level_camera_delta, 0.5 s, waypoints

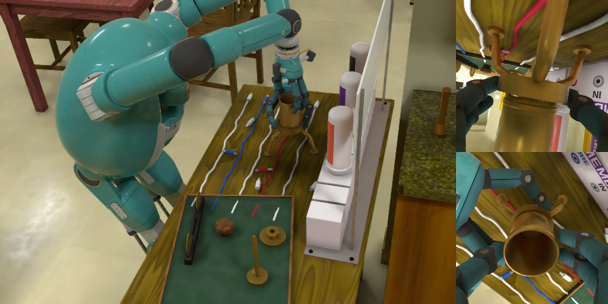R 91 892 1328, 1 100 0, 54 0 -84, 54, tips 0 -36 145, 12 35 147, -12 35 147. L 92 962 1332, -5 45 -89, 99 14 1, 71, tips 0 42 147, 12 -40 149, -12 -51 147. Base. Camera 1046, -5 62 78, 100 9 0

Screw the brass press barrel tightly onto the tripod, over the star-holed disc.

R500500500500532500479t500515497i500489498m500488498 L500500500500500500485t500483498i500524496m500500500 B500500500
